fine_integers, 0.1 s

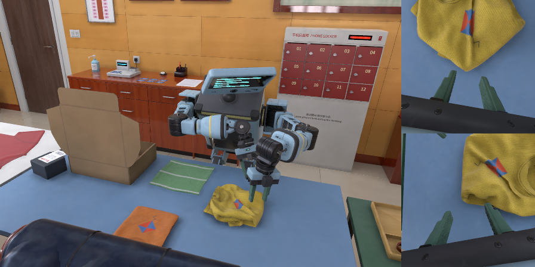R 499 200 871, 39 37 -84, 23 -93 -30, 61. L 679 241 879, 6 -9 -99, -52 85 -10, 44. Base. Camera 1581 301 1536, -87 -28 -41, -31 95 1
49926,20046,87073,-27123,-2264,-6146,6084,67904,24143,87865,-8419,29913,-1566,4448,0,0,0

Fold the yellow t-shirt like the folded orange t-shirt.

50119,21070,86872,-27104,-2259,-6159,6084,68120,24366,86664,-5994,30321,-1577,4448,14,-14,0
